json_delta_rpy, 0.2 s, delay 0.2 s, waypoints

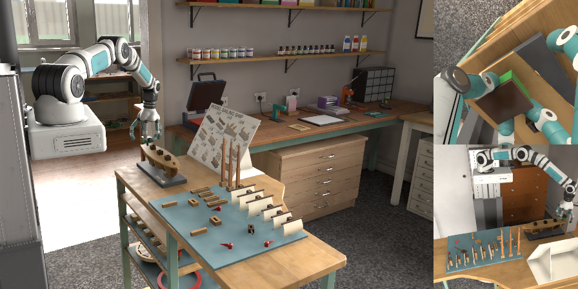R 473 555 136, -11 -1 -99, 10 -100 0, 33, tips 0 -24 148, 68 -22 147, 13 21 148, -15 21 148, -62 -20 146. Base. Camera -27 -1207 703, 42 85 -31, 90 -44 2

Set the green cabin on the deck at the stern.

{"arm": {"position": {"x": 0.0, "y": -0.2, "z": -0.6}, "grip": 0.11, "thumb": {"thumb_x": 0.0, "thumb_y": 13.9, "thumb_z": -6.6}, "index": {"index_x": -0.9, "index_y": 0.4, "index_z": 0.5}, "middle": {"middle_x": -1.8, "middle_y": -9.4, "middle_z": -3.7}, "ring": {"ring_x": 1.5, "ring_y": -10.4, "ring_z": -4.0}, "little": {"little_x": -0.1, "little_y": -0.1, "little_z": -0.1}}, "base": {"forward": -0.2, "left": 0.4, "turn_left": 0.0}}
